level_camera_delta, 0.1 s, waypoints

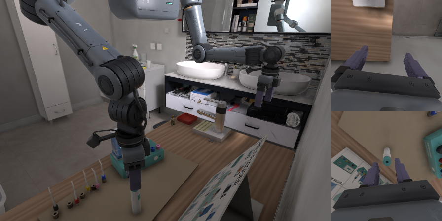R -87 380 387, 0 100 0, -32 0 95, 41. L 451 307 794, 0 100 0, 76 0 65, 94. Base. Camera 1320, 0 41 91, 100 0 0

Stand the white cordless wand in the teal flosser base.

R500530500499499500500 L500500500
